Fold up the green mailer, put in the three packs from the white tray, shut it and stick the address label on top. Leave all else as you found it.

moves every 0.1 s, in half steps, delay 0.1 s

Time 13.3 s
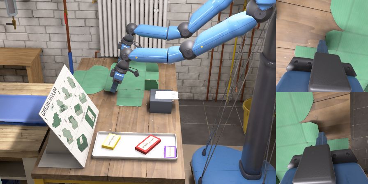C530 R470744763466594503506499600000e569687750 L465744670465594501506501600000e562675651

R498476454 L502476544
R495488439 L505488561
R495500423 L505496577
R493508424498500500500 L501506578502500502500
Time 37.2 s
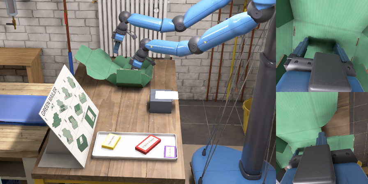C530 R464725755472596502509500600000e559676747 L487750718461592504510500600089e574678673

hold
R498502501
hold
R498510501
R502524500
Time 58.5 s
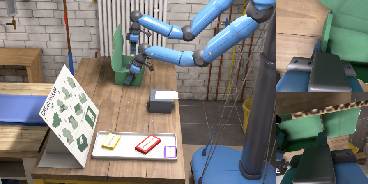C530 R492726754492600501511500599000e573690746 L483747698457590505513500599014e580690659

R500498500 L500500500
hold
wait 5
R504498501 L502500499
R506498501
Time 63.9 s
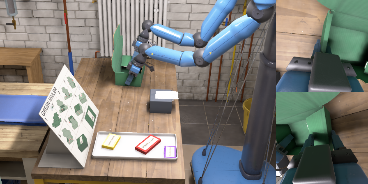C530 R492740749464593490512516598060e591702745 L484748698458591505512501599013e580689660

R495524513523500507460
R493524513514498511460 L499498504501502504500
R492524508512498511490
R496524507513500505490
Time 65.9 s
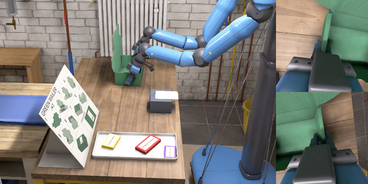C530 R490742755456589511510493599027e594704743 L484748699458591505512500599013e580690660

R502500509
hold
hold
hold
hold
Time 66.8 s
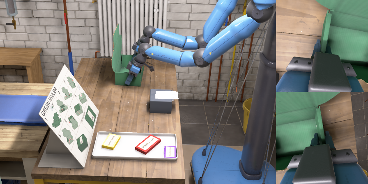C530 R490741755456589511510493599024e594703743 L484748698458590505512500599014e580690660

R500504508509502498490
R500504508507502497490
R500504508509500498490
R501504506509500496490
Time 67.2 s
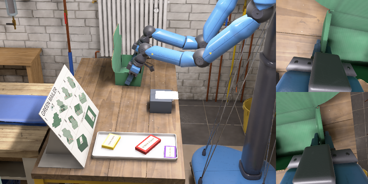C530 R490741755456589510510493599021e594704743 L484748698458590505512500599014e580690659

R501504506509502496490
R501504506509502498490
hold
hold
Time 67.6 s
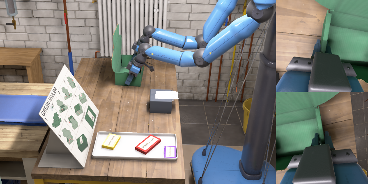C530 R490741755456589511510493599020e594703743 L484748698458590505512500599014e580690659

R495502503509498498510
R489500502509496498505
R489500502
R495504503
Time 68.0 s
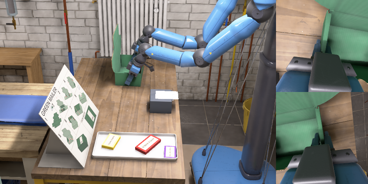C530 R489741755456589510508493599022e593703743 L484748698458590505511500599014e580690659

R498510501
R500518500
R500524500502500499500
R502526500500500498490
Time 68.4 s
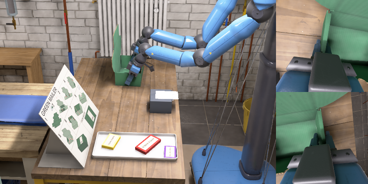C530 R488743755456589513508490599027e593703743 L484748698458590504511501599014e580689660

R503522503500500498472
R503522505
R503520507
R502520509
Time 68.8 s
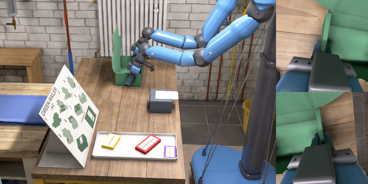C530 R488744755456589510508492599018e593703744 L484748697458591504511501599014e580689660

R502518509
R502514511
hold
R502512511
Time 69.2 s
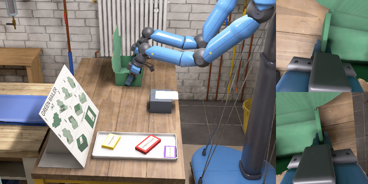C530 R488744756456589511508492599015e593703744 L484748697458591504511501599014e580689660

hold
hold
hold
hold
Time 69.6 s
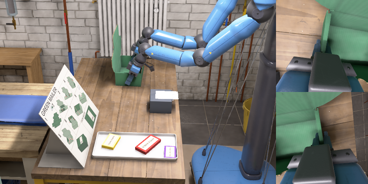C530 R488744756456589511508492599015e593703744 L484748698458591504512501599014e580689660

R503518505505500497507
R503522503505502497500
R505526503
R505532505
R505536505
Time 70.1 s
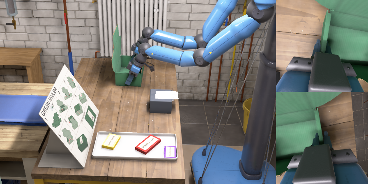C530 R489745756457589512509491599017e593703744 L484748698458591504512501599014e580689660

R503528505
R503528505
R503528505
R503528505
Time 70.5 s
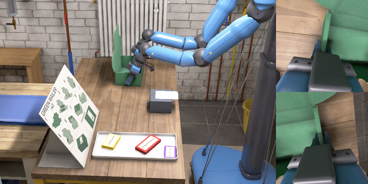C530 R488747756456589512509491599018e593703744 L484748698458591504512501599014e580689660

R503532505
R503534505504500499500
R503536505
R503538505
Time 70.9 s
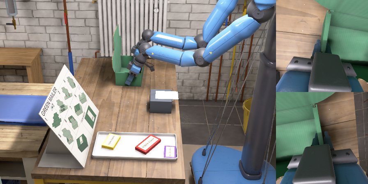C530 R489748756457589512509491599017e593703744 L484748698458591504511501599014e580689660

R503542505
hold
hold
R506524501502502500500 L495500503501502502510
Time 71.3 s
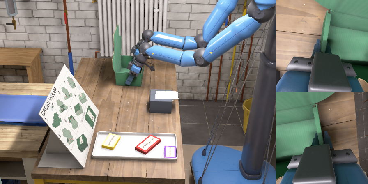C530 R489748756457589512509491599017e592703744 L485747698458591504511501599014e580689660

R506510499500502500500 L495498503501498502507
R506508499 L496498501498498501500
R504506499 L498496500493500503500
L501502496487500503500
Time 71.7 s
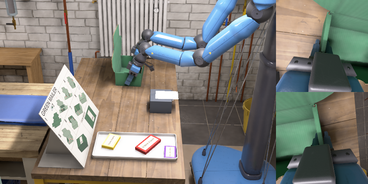C530 R489748756458590512510492599017e593703744 L484747698457590501510503599024e580689660

L501508494485500503500
L499512498490500500500
L500520500
L500524500
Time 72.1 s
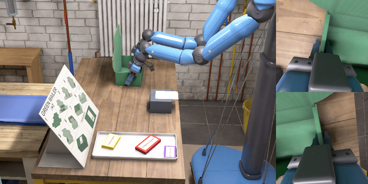C530 R489748756458590512510492599017e593703744 L484748697456590495510510599021e579688662

L500530500
L500534498
L500538498
L500538498
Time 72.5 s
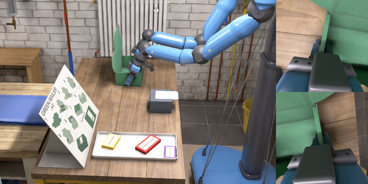C530 R490748756458590512511492599017e593703744 L484748697457590496511510599021e578687662

hold
hold
R499502498501498502515 L500516500499498504511
R501500496501500502500 L500492500501500504500
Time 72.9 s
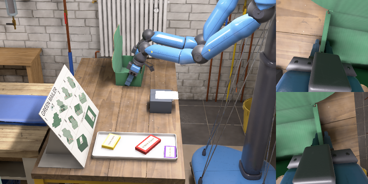C530 R490748756458590512511492599017e593703744 L484748697459591496511509599021e578687662

R500500498 L498458501
R502494499 L500422500501500504500
R504462501 L510398500508498492500
R504424501 L516396500515498481500
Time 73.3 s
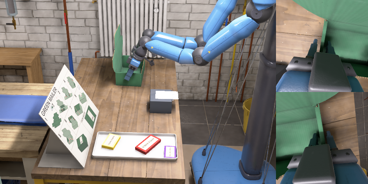C530 R490744756458590512511491599032e594704743 L485734698460592499511506599032e579688661

R507404497490500491500 L510432500509500486500
R511406496482500481500 L502478500504500493500
R506438499487500487500
R502476499493500494500
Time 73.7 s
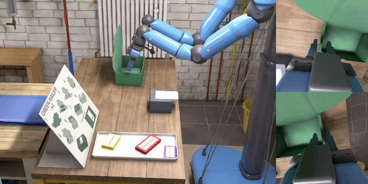C530 R492726755464593505510499599032e587700745 L486725698467594504511500599032e576685661

R502494500
R502496500
hold
hold
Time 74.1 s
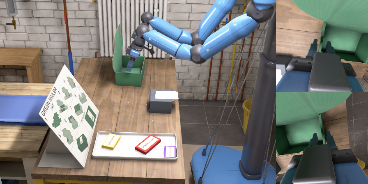C530 R492725755465594504510500599032e586700745 L486725698467594504511500599032e576685661

R500502500 L500502500
R500510500e500508500 L500512500e502510500
R500524500e498522500 L500524500e502524500
R500532500e498530500 L500532500e500532500
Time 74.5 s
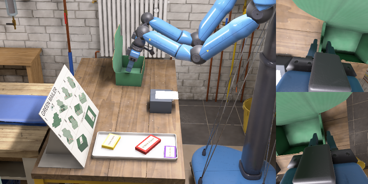C530 R492728755465594504510500599032e586702745 L486728698467594504511500599032e576688661

R500526500e498528500 L500526500e500528500
R500512500 L500512500
hold
hold
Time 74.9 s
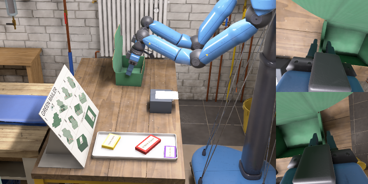C530 R492731755465594504510500599032e586705746 L486731698467594504511500599032e576691661

hold
hold
R501484515503476503513 L509478453501500513540
R503466531504452507500 L516458403503498523540
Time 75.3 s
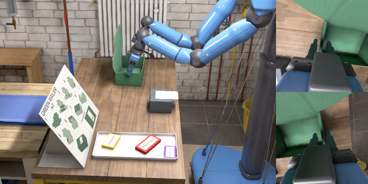C530 R492730756464593502503499600032e587705746 L486729694463593504511500599032e578694659

R506456538504444511500 L522458380501490521540
R506456538506444512500 L525468372501482515540
R506458538506444512500 L524484370500476510540
R503460540506442512500 L522496368499470504540
